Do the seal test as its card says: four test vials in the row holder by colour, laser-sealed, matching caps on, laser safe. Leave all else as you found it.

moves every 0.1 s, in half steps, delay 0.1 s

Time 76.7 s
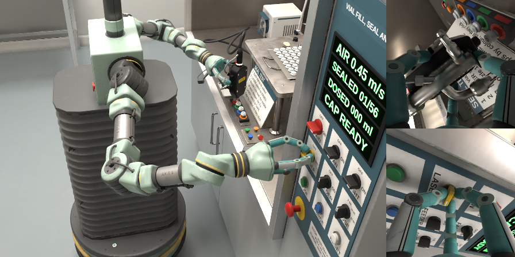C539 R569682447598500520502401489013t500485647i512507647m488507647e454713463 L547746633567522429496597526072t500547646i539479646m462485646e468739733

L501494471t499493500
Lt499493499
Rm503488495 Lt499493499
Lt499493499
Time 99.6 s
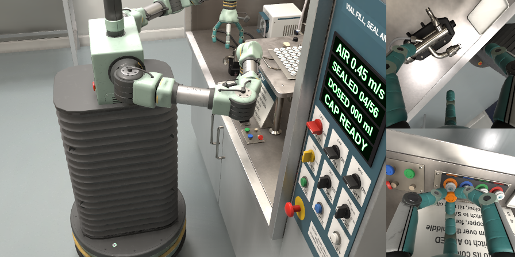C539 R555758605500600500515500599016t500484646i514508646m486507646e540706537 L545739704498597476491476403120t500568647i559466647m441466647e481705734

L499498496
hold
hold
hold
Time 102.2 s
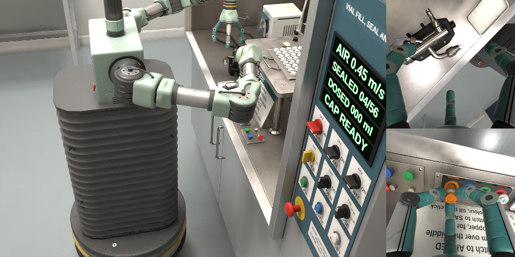C539 R555760604500600500514500599020t500482646i516509646m484508646e540707536 L545740704498597476491476403120t500568647i559466647m441466647e481705734

R509484403502478500500
R510492391500474500500t500499500m499501500
R509496393500474500500t500498500i501500500m499502500
R507502409500478500500t500498501i502501501
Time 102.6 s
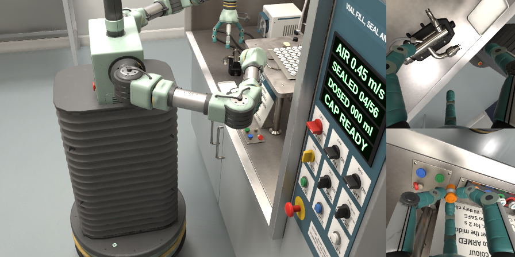C539 R557756588500600500501500600020t500482646i516509646m484508646e536704521 L545739704498597476491476403120t500568647i559466647m441466647e481705734

R506510432500484500500t500498501m499502500
R504522460
R500528484
R499520498
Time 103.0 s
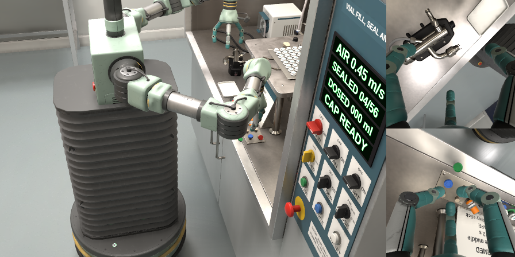C539 R559758574500600501489500599024t500480647i517510646m483510646e530703509 L545739704498597476491476403120t500568647i559466647m441466647e481705734

R498508500
R498500500500500500500
hold
R498498500
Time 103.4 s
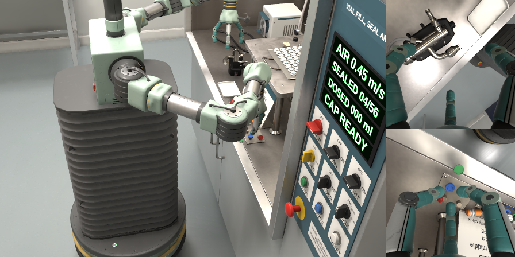C539 R559761574500600500489500599025t500480647i517510646m482510646e530705509 L545739704498597476491476403120t500568647i559466647m441466647e482705734

hold
hold
hold
R498496501
hold
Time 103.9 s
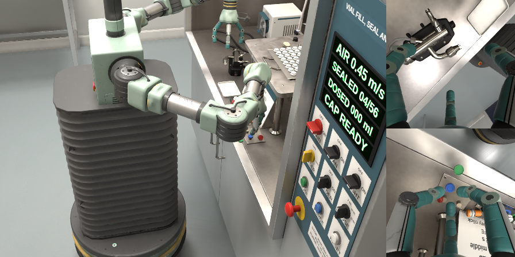C539 R559761574500600500489500599025t500480647i517510646m482510646e530705509 L545739704498597476491476403120t500568647i559466647m441466647e482705734

hold
hold
R500516498500490500500
R501534496500482500500
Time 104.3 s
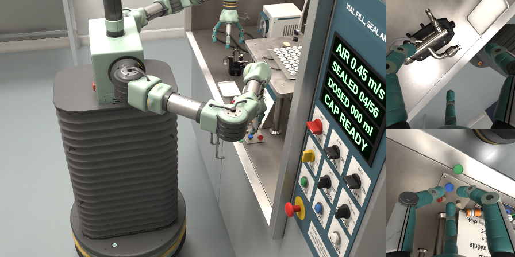C539 R559761574500600500489500599025t500480647i517510646m482510646e530705509 L545739704498597476491476403120t500568647i559466647m441466647e482705734

R499544496500482500500
R499538498
R498524500
hold
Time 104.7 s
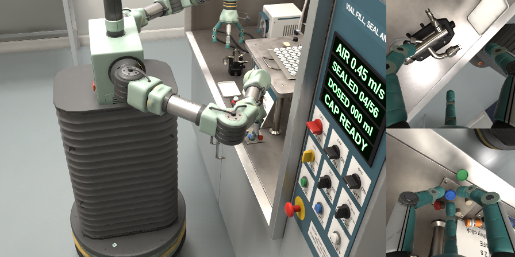C539 R559768574500600500480500598025t500480647i517510646m482510646e530709509 L545739704498597476491476403120t500568647i559466647m441466647e482705734

hold
hold
Rt500504500i497498500m503498500
Rt500505500i496498500m508495500
Rt500505500i496498500m504498500
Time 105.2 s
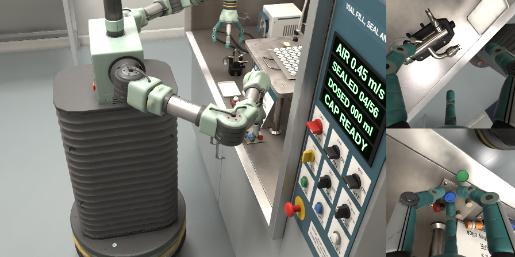C539 R559770574500600500480500598021t500482647i516509647m484509646e530710509 L545739704498597476491476403120t500568647i559466647m441466647e482705734

Rt500505500i496497500
Rt500503498i496498498m503498498
Rt500506496i492495495m508495495
R498494500
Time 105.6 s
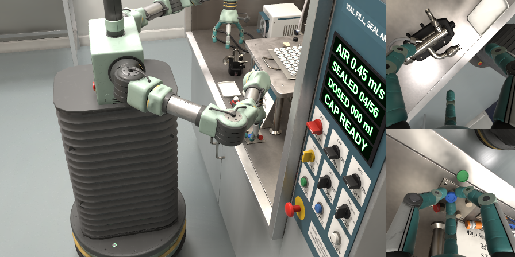C539 R559770574500600500480500598017t500484647i515509647m486509647e530710509 L545739704498597476491476403120t500568647i559466647m441466647e482705734

R498478500
R498456500m507496497
R496438507500502500500
R495432519500506500500
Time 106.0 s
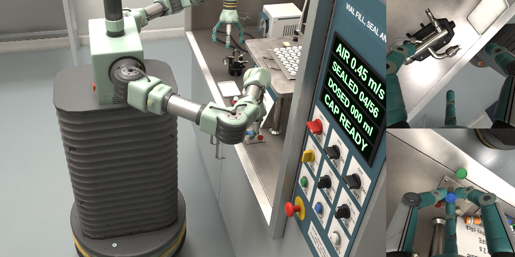C539 R559765574500600500480500598016t500484646i514508646m486508646e530708509 L545739704498597476491476403120t500568647i559466647m441466647e482705734

R492444543500518500500
R491464564500530500500
R487480579500538500500
R488486585500538500500
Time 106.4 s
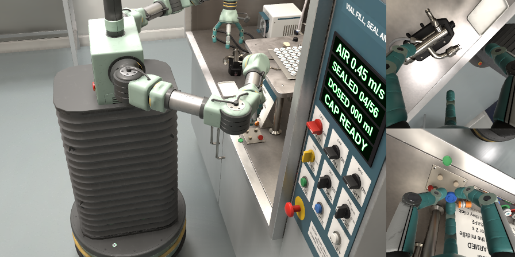C539 R558757581500600500490500599016t500484646i514508646m486508646e533703515 L545739704498597476491476403120t500568647i559466647m441466647e482705734

R487490587500538500500
R487490587500538500500
R485490589500540500500
R485490587500538500500
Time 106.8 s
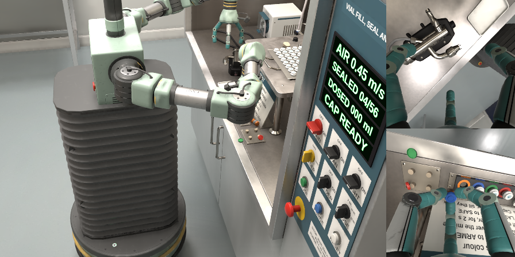C539 R556754599500600500518500598016t500484646i514508646m486508646e538704529 L545739704498597476491476403120t500568647i559466647m441466647e482705734

R487498579500534498500
R488506565502528499500
R493520539502518499500
R496528516
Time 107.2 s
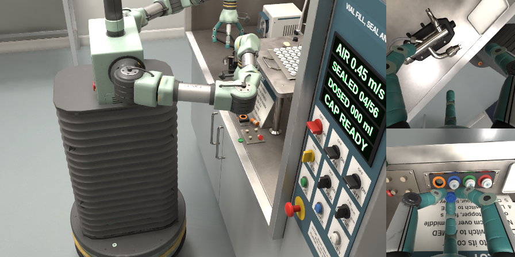C539 R554754612500600500536500593016t500484646i514508646m486508646e541706544 L545740704498597476491476403120t500568647i559466647m441466647e481705734

R498522500500502500500
hold
hold
hold
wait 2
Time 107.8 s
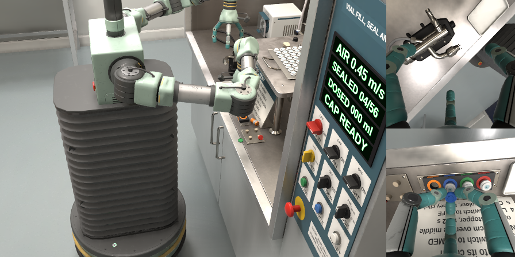C539 R553759614500600500540500592016t500484646i514508646m486508646e541709546 L545739704498597476491476403120t500568647i559466647m441466647e481705734

hold
R499498496
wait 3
R499510498t500507498i491495496m509495496
R499524498t500509496i488493493m512493493
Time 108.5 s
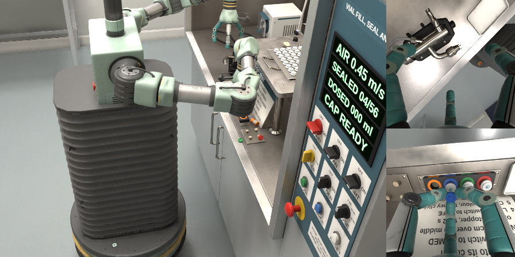C539 R553759614500600500540500592016t500484646i514508646m486508646e541709545 L545739704498597476491476403120t500568647i559466647m441466647e481705734

R497528497t500510495i487493493m513493493
R499522498t500510495
R499512498
R499510498
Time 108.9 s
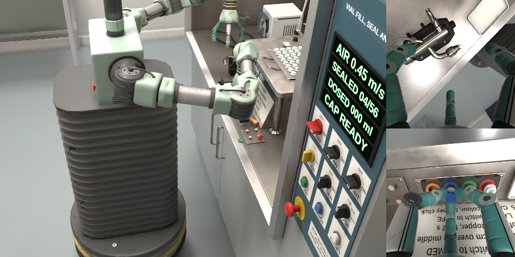C539 R553763614500600500540500592015t500485646i514508646m487508646e541712545 L545740704498597476491476403120t500568647i559466647m441466647e481705734

R497508497
R499508498
R499506498i487491493
Rt500511494i485490491m515491491
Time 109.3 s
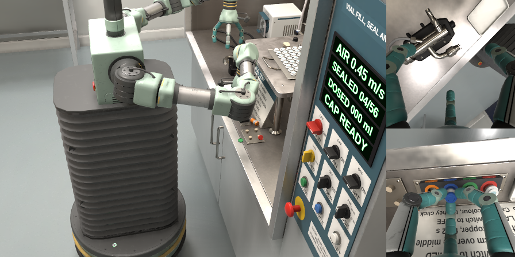C539 R554765614500600500540500592015t500485646i514508646m487508646e541713545 L545739704498597476491476403120t500568647i559466647m441466647e481705734

Rt500513494i483489490m517490490
Rt500514493i482489489
hold
Rt500510496i487492493m513493493
Rt500503499i495497498m505497498
R497502497t500499500i501500500m499500500
R497500497t500498500i502501500m498501500
R497496497t500498500i502501500m498501500
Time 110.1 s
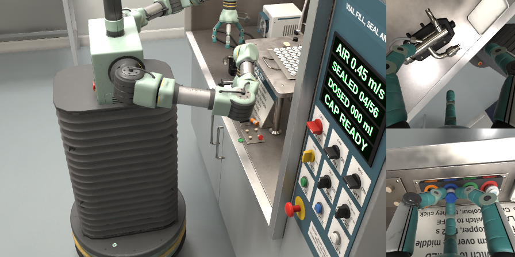C539 R554765614500600500540500592017t500484646i515509646m486508646e541713545 L545739704498597476491476403120t500568647i559466647m441466647e482705734

R497478497
R499458496
R499454487500492500500t500499500m499501500
R501462478500482500500t500498500i501500500m498501500
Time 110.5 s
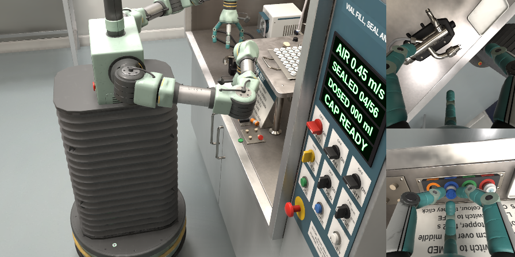C539 R553761614500600500540500592020t500482646i516509646m485509646e541711545 L545740704498597476491476403120t500568647i559466647m441466647e482705734

R502478467500470500500i501501500
R504488460500464500500
R503494455500460500500t500499500
R503494453500460500500
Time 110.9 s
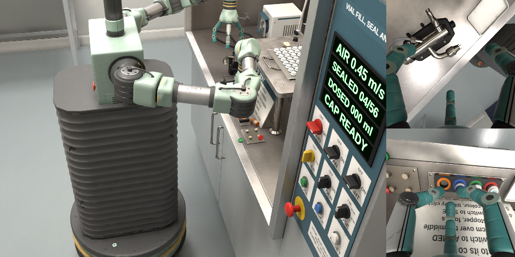C539 R554757608500600500522500598024t500480646i517510646m483510646e541706540 L545739704498597476491476403120t500568647i559466647m441466647e481705734

R503494453500460500500
R503496453500460500500
R503496453500460500500
R503496453500460500500
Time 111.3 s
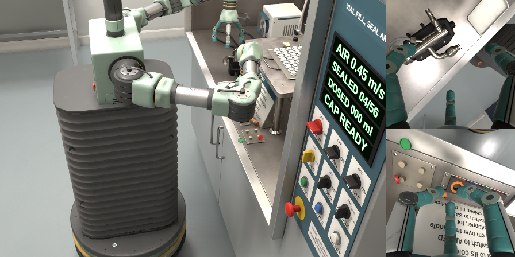C539 R555757600500600500496500600024t500480646i517510646m483510646e539704532 L545739704498597476491476403120t500568647i559466647m441466647e481705734

R503496453500460500500
R503496453500460500500
R503496453500460500500
R503496455500460500500
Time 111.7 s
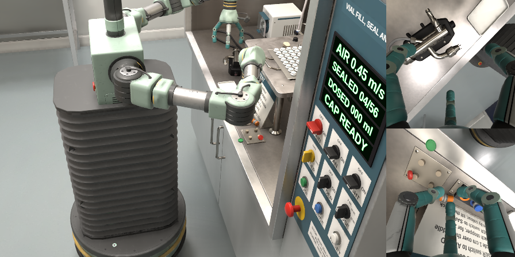C539 R556756591500600500470500595024t500480646i517510646m483510646e537702524 L545739704498597476491476403120t500568647i559466647m441466647e481705734

R504500460500464500500
R502510467500470500500
R501522478500480500500
R498530489
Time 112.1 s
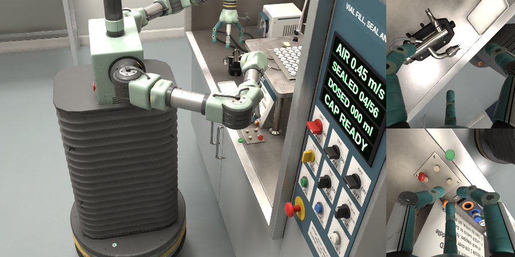C539 R557757584500600500450500586024t500480646i517510646m483510646e534700518 L545739704498597476491476403120t500568647i559466647m441466647e481705734

R499522496
R498510500
hold
hold
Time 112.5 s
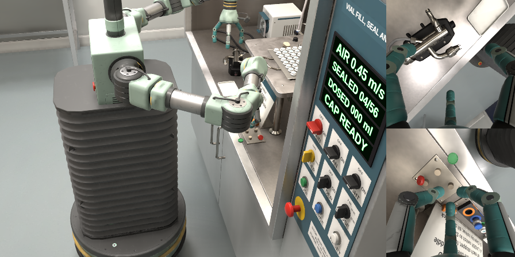C539 R557761584500600500448500585024t500480646i517510646m483510646e534703516 L545739704498597476491476403120t500568647i559466647m441466647e482705734

hold
R496482493500504500500
R489468485500508500500
R479466466500520500500
R467478451500530500500
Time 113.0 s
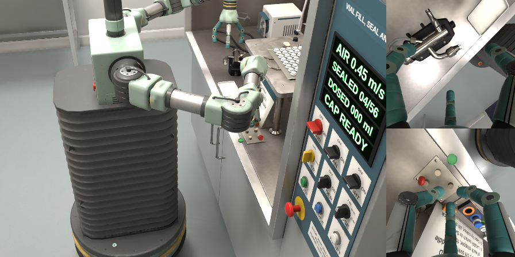C539 R556759583500600500450500586024t500480646i517510646m483510646e534701516 L545740704498597476491476403120t500568647i559466647m441466647e482705734

R464494444500536500500
R468506447500532500500
R479520466500522502500
R487528485
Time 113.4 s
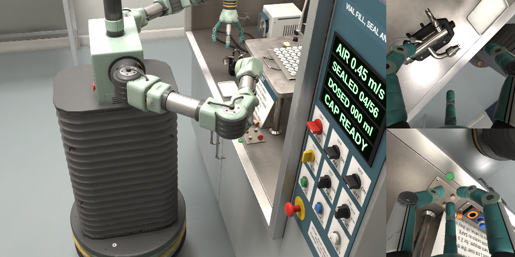C539 R551757575501600500466500594024t500480646i517510646m483510646e529702506 L545739704498597476491476403120t500568647i559466647m441466647e481705734

R495522497
R498510500
hold
hold
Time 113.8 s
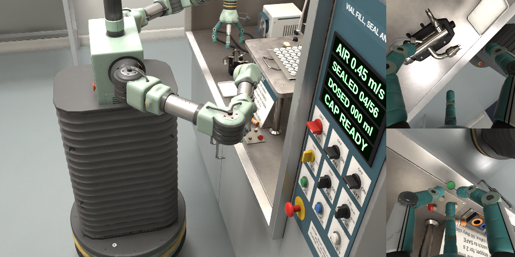C539 R549761572500600500472500596024t500480646i517510646m483510646e528704505 L545740704498597476491476403120t500568647i559466647m441466647e482705734

hold
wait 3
R498498501
hold
hold
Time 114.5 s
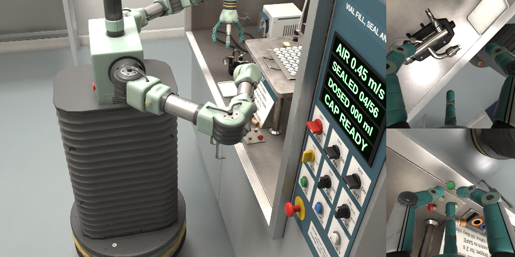C539 R549761572500600500472500596024t500480646i517510646m483510646e528704505 L545739704498597476491476403120t500568647i559466647m441466647e482705734

hold
R507494514500486498500t500495500i505502500m495503500
R513492530500474498500t500487500i512507500m488507500
R520490544500464500500t500486500i513507500m487508500
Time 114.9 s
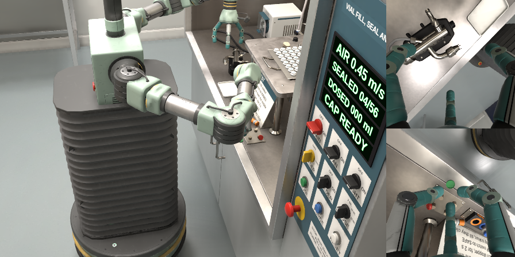C539 R550761573500600500467500595030t500477646i519511646m480511646e528704505 L545739704498597476491476403120t500568647i559466647m441466647e482705734

R519490548500462500500
R521490548500460500500
R520492546500460500500
R522496546500460500500
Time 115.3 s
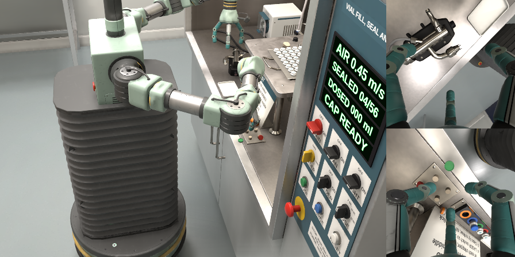C539 R554760581500600500448500585055t500465646i530517646m469518646e533702514 L545740704498597476491476403120t500568647i559466647m441466647e482705734

R520498546500460498500
R522500546500460498500
R520502546500462498500
R519502542500464500500
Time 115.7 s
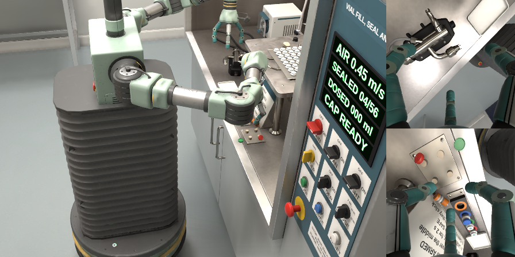C539 R558760590500600500428500569056t500464646i531518646m469518646e536700523 L545739704498597476491476403120t500568647i559466647m441466647e482705734

R516502537500468500500
R509500523500480500500
R502498509
hold
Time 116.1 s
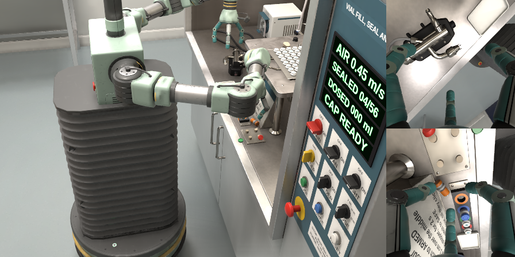C539 R561761597500600500415500553056t500464646i531518646m469518646e539699530 L545740704498597476491476403120t500568647i559466647m441466647e481705734

hold
R499498498
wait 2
R504514501
R508530502
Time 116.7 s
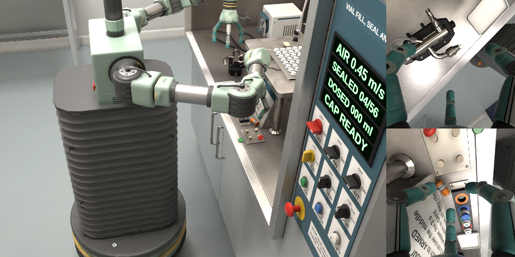C539 R561761597500600500415500553056t500464646i531518646m469518646e539699530 L545739704498597476491476403120t500568647i559466647m441466647e481705734

R506538501
R502536500
R499532498
R499530498
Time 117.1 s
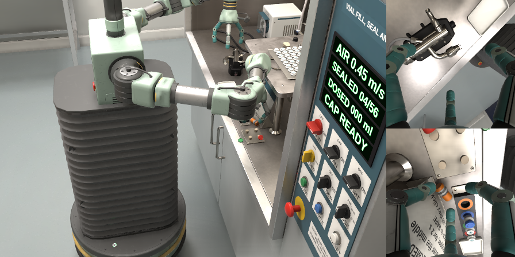C539 R563767598500600500415500553056t500464646i531518646m469518646e539703531 L545740704498597476491476403120t500568647i559466647m441466647e481705734

R499518498
Rm500500501
R502502500t500498501
R502502500
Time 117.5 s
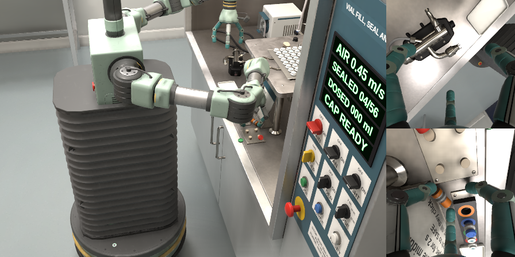C539 R562771597500600500415501553055t500466646i531518646m469518646e539705531 L545739704498597476491476403120t500568647i559466647m441466647e482705734

Rt500497501
Rt500499500m504497500
Rm503498501
Rt500504502m503498501
Rm503498501
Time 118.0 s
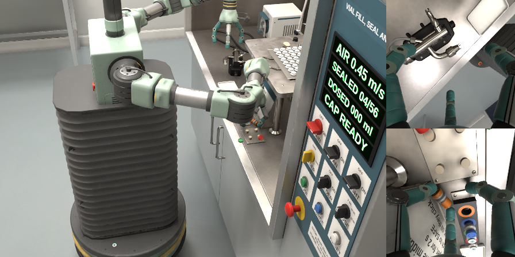C539 R562771597501600500416501554053t500466646i531518646m470517647e539706531 L545739704498597476491476403120t500568647i559466647m441466647e482705734

hold
Rm503498501
Rm503499501
Rm503499501
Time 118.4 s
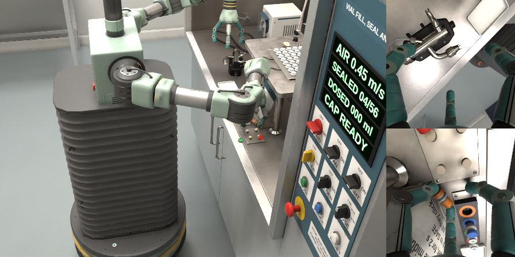C539 R563771597501600500416501554049t500469648i531518646m473515649e539706531 L545739704498597476491476403120t500568647i559466647m441466647e482705734

Rm503499501
Rm503498501
Rm503497500
Rm503496500
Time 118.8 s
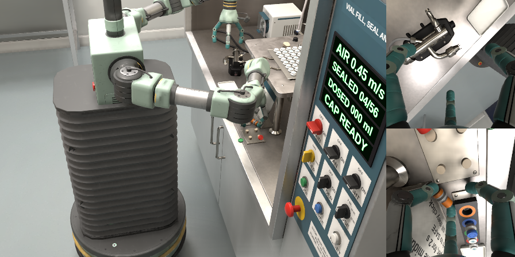C539 R563771597501600500416501554048t500469648i531518646m475515650e539705531 L545739704498597476491476403120t500568647i559466647m441466647e482705734

hold
hold
R498500501m502497499
hold
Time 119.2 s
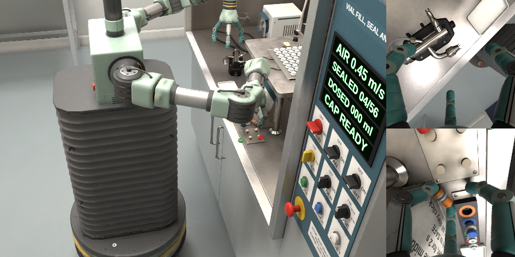C539 R563771597501600500416501553048t500468649i531518646m476515651e539705531 L545739704498597476491476403120t500568647i559466647m441466647e482705734

R496500501
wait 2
R498500500
hold
Rt500508499m506495498
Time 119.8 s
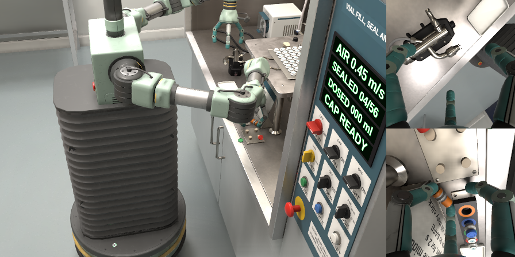C539 R562771597501600499415501553048t500468649i531518646m476514651e539705531 L545739704498597476491476403120t500568647i559466647m441466647e482705734

Rt500505501m505496499
hold
hold
Rm504495499
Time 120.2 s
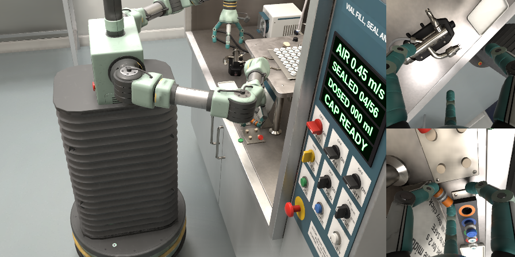C539 R563770597501600499415501553047t500469650i531518646m477515651e539705531 L545739704498597476491476403120t500568647i559466647m441466647e482705734

hold
hold
Rm504494498
hold
hold
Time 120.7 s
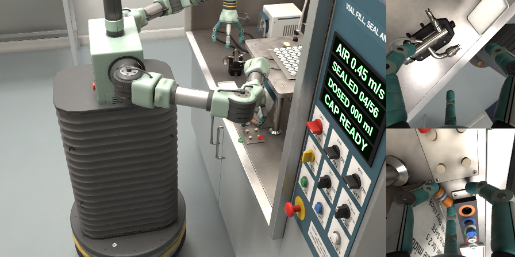C539 R563770597501600499415501553047t500469650i531518646m477515651e539705531 L545739704498597476491476403120t500568647i559466647m441466647e482705734

R496500499m503495498
R496496499t500505499m503495499
R496492499
R494486499m503495499
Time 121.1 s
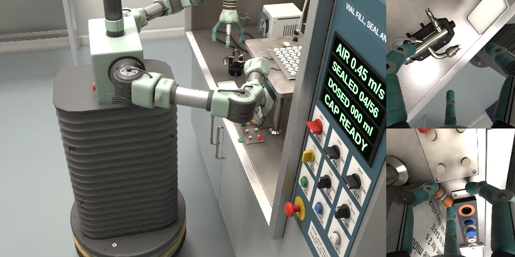C539 R563770597501600499415501553047t500469650i531518646m477514651e539705531 L545739704498597476491476403120t500568647i559466647m441466647e482705734

R494480499
R492478498t500505500
R494482499
hold
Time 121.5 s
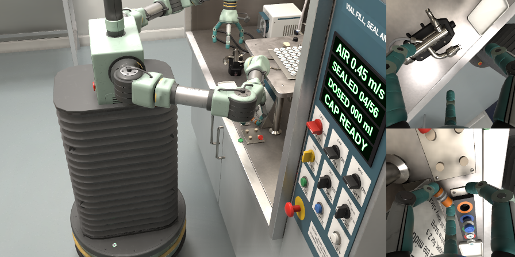C539 R562768598500600500415500553047t500469650i531518646m476514651e539704531 L545739704498597476491476403120t500568647i559466647m441466647e481705734

R499496498t500505500
Rm505495498
hold
Rt500505500
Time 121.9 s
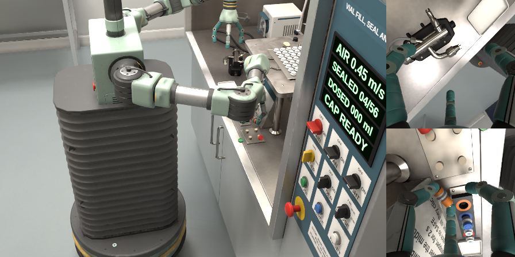C539 R562767597500600500415500553047t500469652i531518646m476515651e539703531 L545739704498597476491476403120t500568647i559466647m441466647e481705734

hold
hold
hold
R497498497t500505500
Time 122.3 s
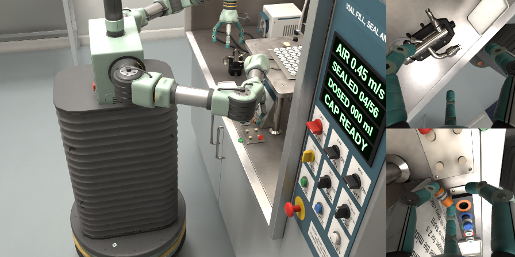C539 R562767597500600500415500553047t500470653i531518646m476515651e539703531 L545739704498597476491476403120t500568647i559466647m441466647e481705734

hold
Rm504495499
hold
hold
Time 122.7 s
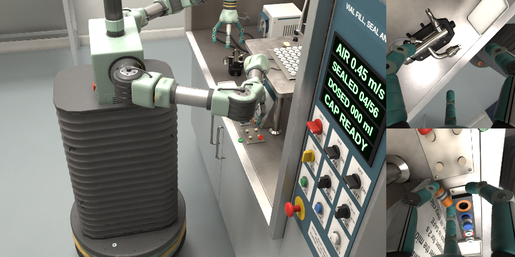C539 R562767597500600500415500553047t500470653i531518646m476514651e539703531 L545739704498597476491476403120t500568647i559466647m441466647e481705734

Rt500505500
R497496497m506496498
R492484490
R487470478
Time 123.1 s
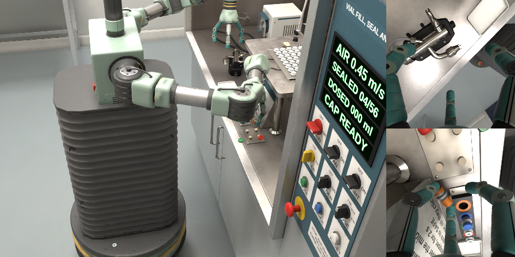C539 R562767597500600500415500553047t500470654i531518646m476514651e539703531 L545739704498597476491476403120t500568647i559466647m441466647e481705734

R484466455
R487472433t500505500m504495499
R491486409m503494499
R495494394
